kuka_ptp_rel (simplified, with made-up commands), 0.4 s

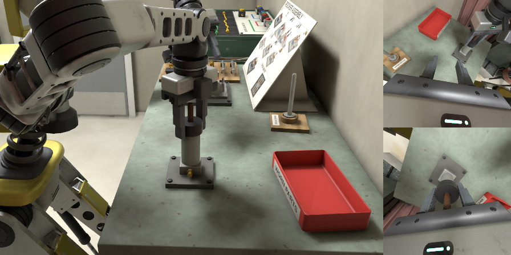R joints -45 139 62 118 -59 80 111, 359 -153 115, 1 0 -100, 72 69 0, 49. L joints 146 47 -126 121 -42 33 -16, 401 43 212, 29 -71 -64, -93 -38 0, 44. Torso joints 330. Base. Camera 350 -852 466, 2 89 -45, 100 -2 0

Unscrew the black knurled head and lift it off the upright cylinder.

R: PTP_REL {A1 -5.60, A2 -2.34, A3 6.80, A4 -0.07, A5 -2.83, A6 4.19, A7 -47.46}
R: GRIP(39.0)
L: PTP_REL {A1 0.07, A2 -0.06, A3 0.10, A4 -0.11, A5 0.11, A6 0.15, A7 0.03}
SET_torso({t1 -1.0})
